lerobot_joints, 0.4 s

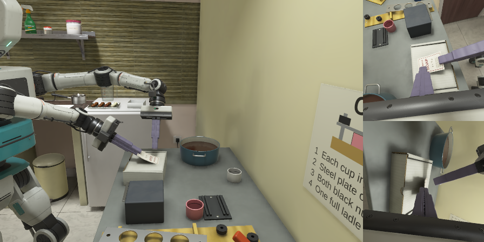R joints 96 -3 -113 87 -147 65 12, 603 125 918, 83 20 -52, 51 12 85, 0. L joints 98 27 -110 44 -44 70 -68, 658 169 932, 12 -52 -85, -97 -24 0, 0. Torso joints 317. Base. Camera 982 -690 1306, -23 93 -28, 97 25 2
{"right_j1.pos": 95.9, "right_j2.pos": -3.4, "right_j3.pos": -112.5, "right_j4.pos": 86.8, "right_j5.pos": -146.7, "right_j6.pos": 65.4, "right_j7.pos": 12.0, "right_grip.pos": 0, "left_j1.pos": 98.2, "left_j2.pos": 26.7, "left_j3.pos": -109.7, "left_j4.pos": 44.3, "left_j5.pos": -43.8, "left_j6.pos": 70.2, "left_j7.pos": -67.5, "left_grip.pos": 0, "t1.pos": 316.6, "forward.pos": 0.0, "left.pos": 0.0, "turn_left.pos": 0.0}

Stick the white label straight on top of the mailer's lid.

{"right_j1.pos": 94.0, "right_j2.pos": -3.7, "right_j3.pos": -113.9, "right_j4.pos": 87.2, "right_j5.pos": -148.8, "right_j6.pos": 65.9, "right_j7.pos": 14.0, "right_grip.pos": 1, "left_j1.pos": 94.4, "left_j2.pos": 21.6, "left_j3.pos": -109.2, "left_j4.pos": 39.8, "left_j5.pos": -43.9, "left_j6.pos": 67.6, "left_j7.pos": -67.8, "left_grip.pos": 0, "t1.pos": 317.6, "forward.pos": 0.2, "left.pos": 0.0, "turn_left.pos": 0.0}
